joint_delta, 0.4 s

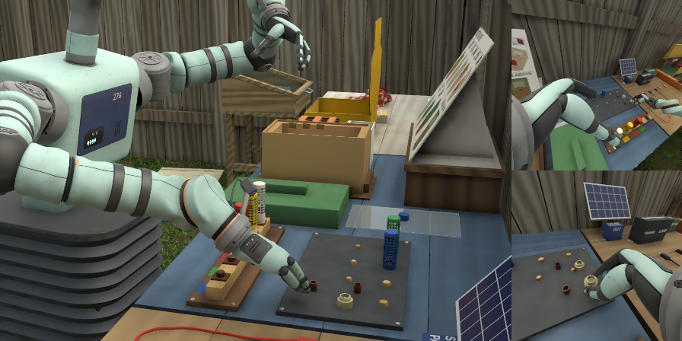R joints 74 76 -74 99 50 -44 132, 652 -288 891, 39 52 -76, 80 -60 0, 11, tips 12 22 104, 12 55 106, 5 37 58. L joints 86 71 -31 116 116 -80 113, 482 87 1185, -9 -78 -62, -99 2 13, 81, tips 13 10 103, 18 -89 104, 3 -89 105. Torso joints 186. Base. Camera 927 -1178 1351, -35 89 -29, 93 36 0

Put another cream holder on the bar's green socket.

R487596507709463423618489t501505499i501494499m500500499 L501500500499501499500500 B500500500
